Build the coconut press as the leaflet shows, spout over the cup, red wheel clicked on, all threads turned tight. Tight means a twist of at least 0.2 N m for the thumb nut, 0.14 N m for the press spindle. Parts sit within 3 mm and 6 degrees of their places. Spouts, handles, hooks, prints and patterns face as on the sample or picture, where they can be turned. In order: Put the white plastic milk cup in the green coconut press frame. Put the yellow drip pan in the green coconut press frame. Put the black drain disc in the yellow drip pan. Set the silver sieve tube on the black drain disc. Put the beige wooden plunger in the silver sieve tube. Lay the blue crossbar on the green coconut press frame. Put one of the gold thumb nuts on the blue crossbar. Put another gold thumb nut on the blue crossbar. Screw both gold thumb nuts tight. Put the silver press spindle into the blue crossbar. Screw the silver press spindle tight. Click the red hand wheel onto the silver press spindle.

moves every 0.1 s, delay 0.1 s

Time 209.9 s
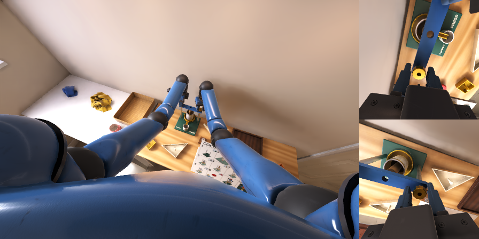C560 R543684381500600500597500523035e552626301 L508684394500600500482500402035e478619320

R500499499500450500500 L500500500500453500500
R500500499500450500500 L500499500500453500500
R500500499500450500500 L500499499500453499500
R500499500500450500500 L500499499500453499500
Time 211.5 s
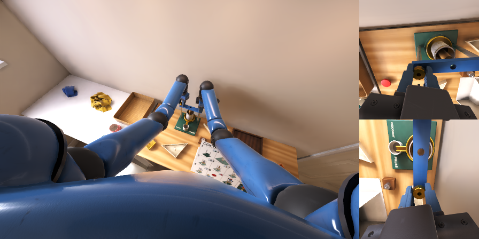C560 R543684381500600500525500597026e552626301 L508684394500600500575500434026e478620320

R500500500500550500500 L499500500500548500500
R500500500500550500493 L499500500500547500500
R500500500500550500504 L499500500500547500500
R500500500500550499500 L499500500500547500500
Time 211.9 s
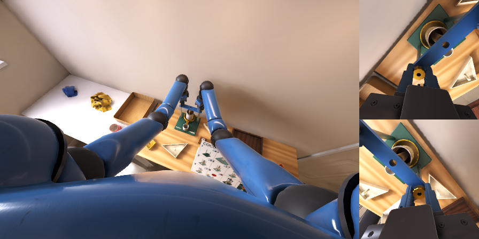C560 R542684381499600500585501552026e552626301 L508684394500600500512500401026e478619320

R500500500500550499500 L499500500500547501500
R500500500500551500500 L499500500500548501500
R500500500500550500500 L499500501500547500500
R500500500500550500500 L499500501500547500500
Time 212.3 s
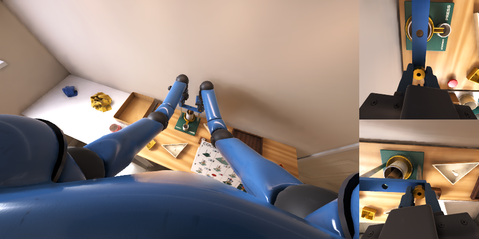C560 R543684381500600500597500477026e552627301 L508684394500600500442500418026e478619320

R500500500500550500500 L499500501500547500500
R500500500500547500510 L499500501500544500510
R500500500500529500500 L499500501501527500509
R500500500500506500500 L500500501501506500500
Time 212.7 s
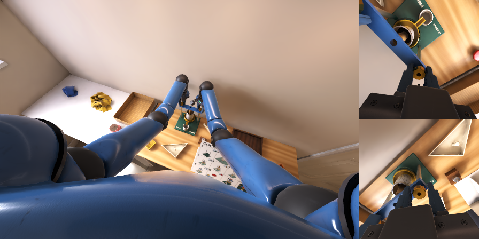C560 R543684381500600500560500420036e552627301 L508684394500600500404500471026e478619320

R499500500500479500500 L500500501500481500500
R499499500500459500500 L500499500500461500500
R500499500500451500500 L500499499500454500500
R500499500500450500500 L500500499500453500500
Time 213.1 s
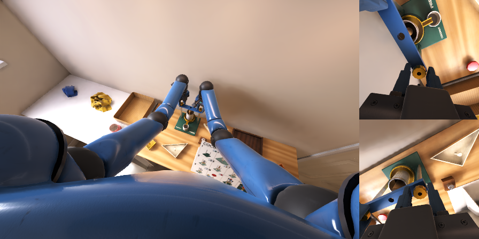C560 R543684381500600500586500448036e553627301 L508684394500600500421500438035e478619320

R500500499500450500500 L500500500500453500500
R500500500500450500500 L500499500500453500500
R500500500500450500500 L500499500500453500500
R500499500500450500500 L500500500500453500500
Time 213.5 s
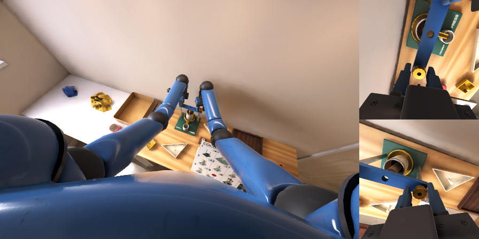C560 R543684381500600500597500523036e552627301 L507684394500600500482500402035e478619320

R500499499500450500500 L500500500500453500500
R500500500500450500500 L500499499500453500500
R500500500500450500500 L500499499500453500500
R500499500501450500500 L500500499500453499500
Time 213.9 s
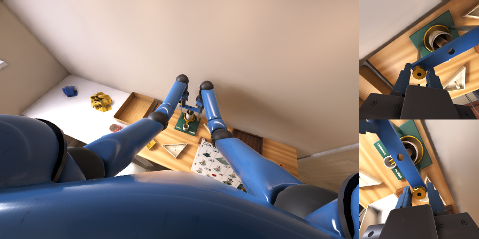C560 R543684381499600500554501584036e553626301 L508684394500600500552500414035e478619320

R500499499501450500500 L500500500500453499500
R500500499500450500500 L500500500500452500500
R500500500500450500500 L500499500500453500500
R500500500500454500483 L500500500500457500484
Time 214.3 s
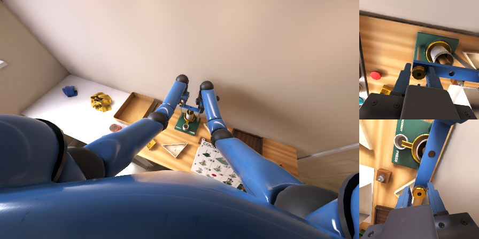C560 R543684381499600500480500598036e553626301 L508684394500600500596500471035e478619320

R500500500500471500500 L500500500500473500500
L500499500500490500500
hold
hold
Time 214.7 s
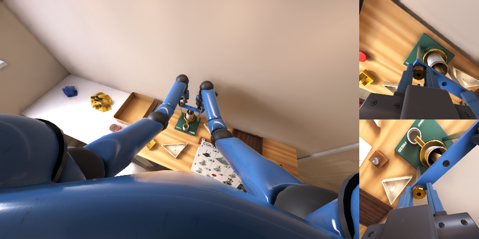C560 R543684381500600499447500585027e553626302 L508684394500600500600500505026e478619320

R500499500
L500500499500500500493
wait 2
L500500499500500500504
R500499500500503500500 L500500499500504500500
R500499500500521500500 L500500499500521500500
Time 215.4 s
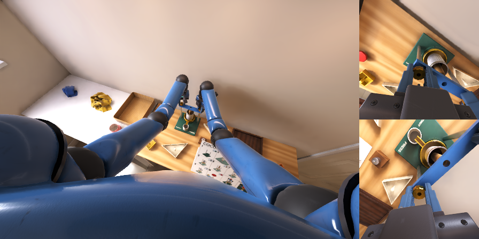C560 R543684381500600499447500585026e553626301 L508684394500600500600500505026e478619320

R499499500501541500500 L500500499500538500500
R499499500500549499500 L500500499500545500500
R500499500500550500500 L500500499500547500500
R500499500500550500500 L500500499500547500500
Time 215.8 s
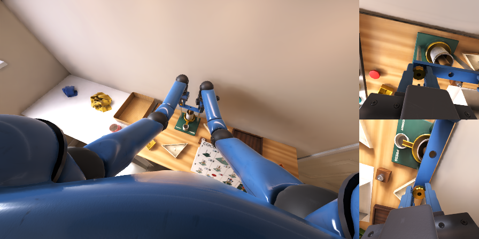C560 R543684381500600500496500600026e552626301 L508684394500600500590500457026e478620320

R500499500500550500500 L500500500500548500500
R500499500500550500500 L499500500500548500500
R500499500500550500500 L499500500500547500500
R500499500500550500500 L499500500500547500500
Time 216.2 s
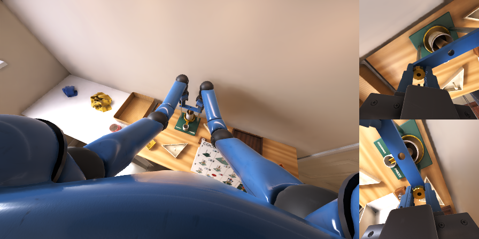C560 R543684381500600500567500574026e553626301 L508684394500600500538500408026e478619320

R500499500500550500500 L499500500500547500500
R500499500500550500500 L499500500500547500500
R500499500500551500500 L499500500501548500500
R500499500500551500500 L499500501501547500500
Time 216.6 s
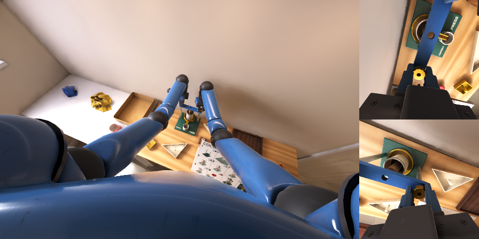C560 R543684381500600500600500507026e552627301 L508684394500600500467500406026e478619320

R500499500500550500500 L499500501500547500500
R500499500500550500500 L499500501501547500500
R500499500500546500510 L499500501501544500510
R500499500500528500509 L499500501500527500509
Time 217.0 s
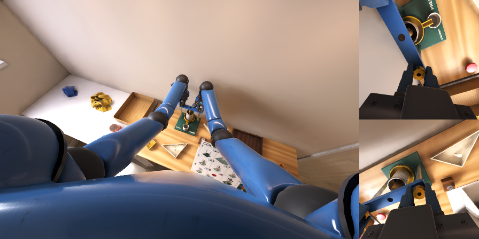C560 R543684381500600500576500435026e552627301 L508684394500600500413500451026e478619320

R500499500500506500500 L500500501500505500500
R500499500500480500500 L500500501501481500500
R500499500500460500500 L500500501501462500500
R500500500500451500500 L500499500500454500500
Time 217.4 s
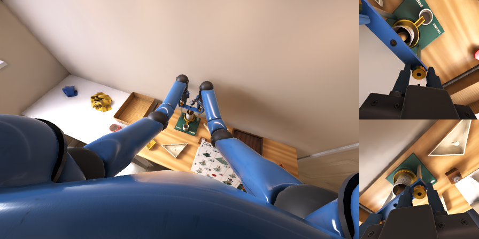C560 R543684381500600500568500427035e552627301 L508684394500600500408500461035e478619320

R500500500500450500500 L500499500500452500500
R500500499500450500500 L500499500500452500500
R500500499500450500500 L500500499500453500500
R500500500500450500500 L500500500500453500500
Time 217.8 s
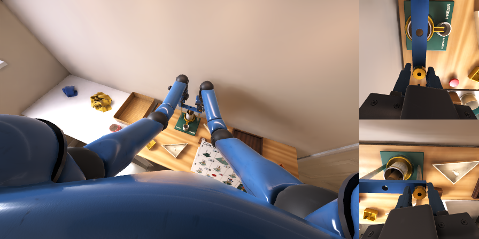C560 R543684381500600500600500494035e553627301 L508684394500600500457500410035e478619320

R500499500500450500500 L500500500500453500500
R500499500500450500500 L500499500500453500500
R500500500500450500500 L500499499500453500500
R500500499500450500500 L500499499500453500500
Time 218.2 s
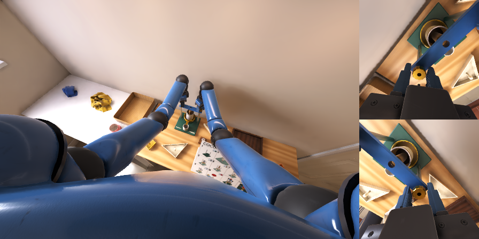C560 R543684381499600500576501565035e553626301 L508684394500600500527500404035e478619320

R500499499501450500500 L500500500500453500500
R500499500501450500500 L500500500500453500500
R500500500500450499500 L500499500500453499500
R500500500500450499500 L500499500500453499500
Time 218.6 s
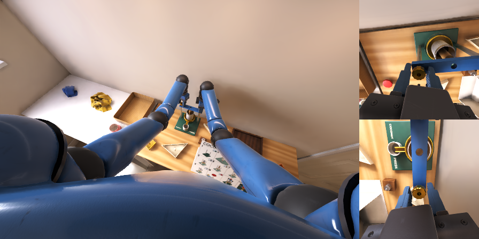C560 R543684381499600500509500600035e553627301 L508684394500600500584500446035e478619320

R499500499500453500484 L500500500500456500484
R499500499500471500500 L500500499500472500500
R500500500500494500500 L500500499500494500500
R500499500500520500500 L500500500500519500500
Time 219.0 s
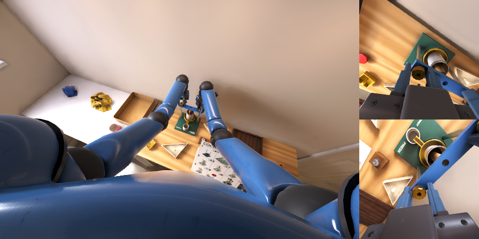C560 R543684381500600500448500586035e552626301 L508684394500600500600500503028e478619320

R500499500500540500500 L500500500500538500500
R500499500500549500500 L500500500500546500500
R500499500500550500500 L500500500500547500500
R500499500500550500493 L500500500500547500500
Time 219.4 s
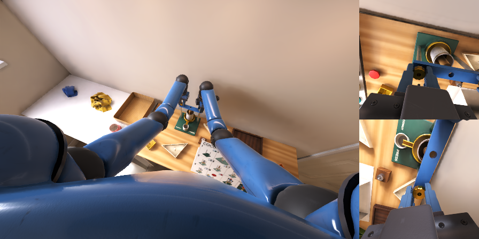C560 R543684381500600500496500600026e552626302 L508684394500600500590500457026e478619320

R500499500500551500500 L500500500500548500500
R500499500500550500500 L500500500500548500500
R500499500500550500504 L499500500500547500500
R500499500500551500500 L499500500500547500500
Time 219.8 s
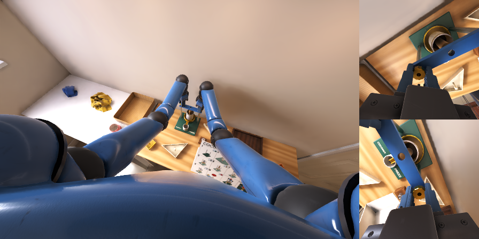C560 R543684381500600500567500575026e552626301 L508684394500600500538500408026e478619320

R500499500500550500500 L499500500500547500500
R500499500500550500500 L499500500500548500500
R500499500500550500500 L499500500500548500500
R500499500500550500500 L499500501500547500500
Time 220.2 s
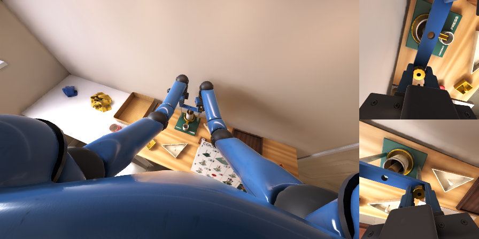C560 R543684381500600500600500506026e552626301 L508684394500600500467500406026e478619320

R500499500500550500500 L499500501501547500500
R500499500500550500500 L499500501501547500500
R500499500500547500510 L500500501500544500510
R500499500500529500509 L500500501500527500509
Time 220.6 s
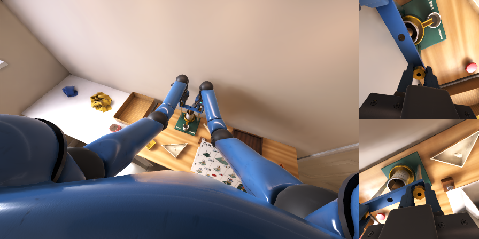C560 R543684381500600500576500435026e552627301 L508684394500600500413500452026e478619320

R500499500500506500500 L500500501501505500500
R500499500500480500500 L500500501501480500500
R500500500500459500500 L500500500500461500500
R500500500500451500500 L500500500500454500500
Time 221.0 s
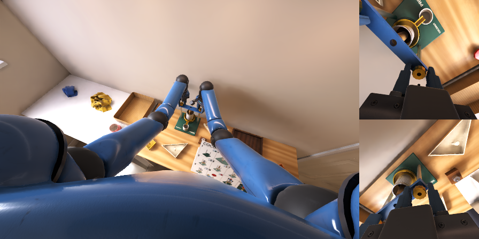C560 R543684381500600500568500427036e553627301 L508684394500600500408500461035e478619320

R500500499500450500500 L500499500500453500500
R500500499500450500500 L500499499500453500500
R499500499500450500500 L500499499500453500500
R499499500500450500500 L500500500500453500500
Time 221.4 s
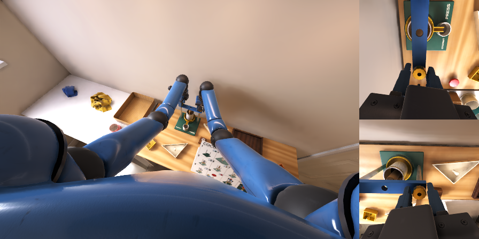C560 R543684381500600500600500494035e553627301 L508684394500600500456500410035e478619320

R500499500500450500500 L500500500500453500500
R500500500500450500500 L500500500500453500500
R500500500500450500500 L500500500500453500500
R500499500500450500500 L500499500500453500500
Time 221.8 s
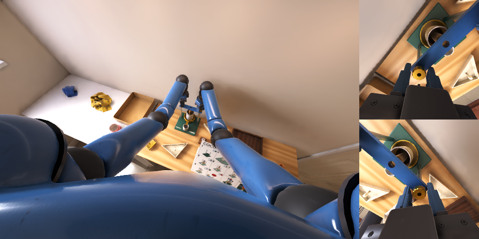C560 R543684381500600500576501565035e553626301 L508684394500600500527500404035e478619320

R500499499501450500500 L500499499500453500500
R500500499501450500500 L500499499500453500500
R500500499500450500500 L500500499500453500500
R500499500500450500500 L500500500500453500500
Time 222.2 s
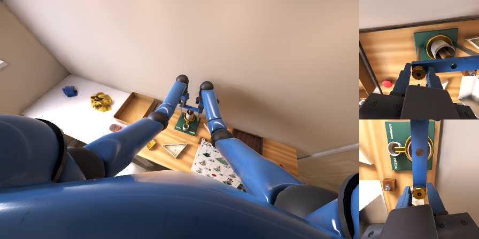C560 R543684381499600500509500600035e553627301 L508684394500600500584500446035e478619320

R500500500500453500484 L500500500500456500484
R500500500500471500500 L500499500500473500500
R500499500500490500500 L500499500500491500500
hold
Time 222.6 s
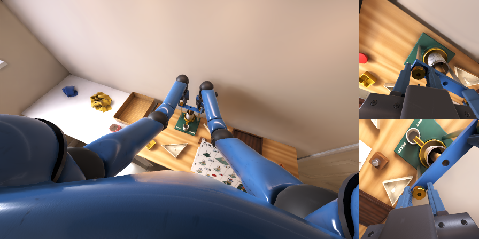C560 R543684381500600500448500585035e553626301 L508684394500600500600500503030e478619320

hold
hold
L500499500500500499493
L500499500500500499504
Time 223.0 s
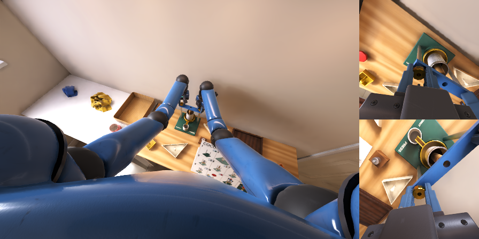C560 R543684381500600499447500585026e553626302 L508684394500600500600500504026e479619320

R500500500
R500500500501500500504
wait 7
R500500500500522500500 L500499500500520500500
R500500500500543500500 L500499500500540500500
R500500500500549500500 L500499500500546500500
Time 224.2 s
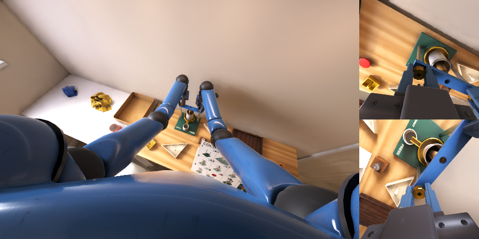C560 R543684381500600500468500595026e553626301 L508684394500600500598500483026e478619320

R500500500500550500500 L500499500500547500500
R500500500500550500500 L500499500500548500500
R500500500500551500500 L500499500500548500500
R500500500500551500500 L500499500500547500500
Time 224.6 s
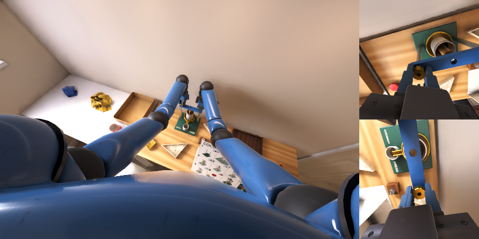C560 R543684381500600500543500590026e553627301 L508684394500600500562500421026e478619320

R500500500500550500500 L500499500500547500500
R500500500500550500500 L500499500500547500500
R500500500500550500500 L500499500500547500500
R500500500500550500500 L500499500500548500500
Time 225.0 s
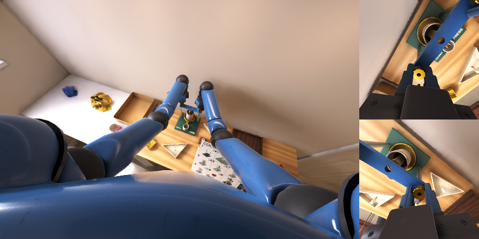C560 R543684381500600500594500535026e553627301 L508684394500600500494500400026e478619320

R500500500500550500500 L500499500500548500500
R500500500500550500500 L500499500500547500500
R500500500500551500500 L500499500500547500500
R500500500500550500500 L500499500500547500500
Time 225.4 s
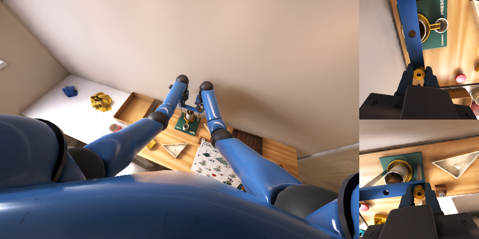C560 R543684381500600500591500459026e553627301 L508684394500600500429500430026e478619320

R500500500500546500510 L500499500500544500510
R500500500500528500500 L500499501500527500500
R500500500500506500500 L500499501500505500500
R500500500500480500500 L500499501500481500500
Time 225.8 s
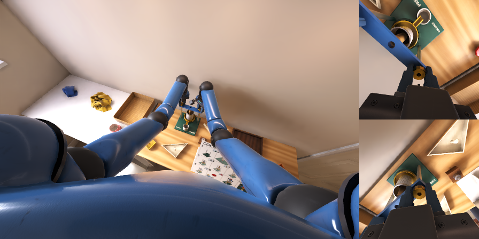C560 R543684381500600500558500418035e552627301 L508684394500600500404500473028e478619320

R500500500500460500500 L500500499500462500500
R500500500500451500500 L500500499500454500500
R500500499500450500500 L500500499500452500500
R500499499500450500500 L500500499500452500500
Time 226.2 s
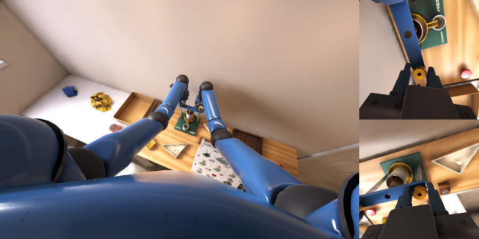C560 R543685381500600500594500466036e552627301 L508684394500600500434500425036e478619320

R500499500500450500500 L500500499500453500500
R500500500500450500500 L500500500500453500500
R500500500500450500500 L500500500500453500500
R500500500500450500500 L500499500500453500500
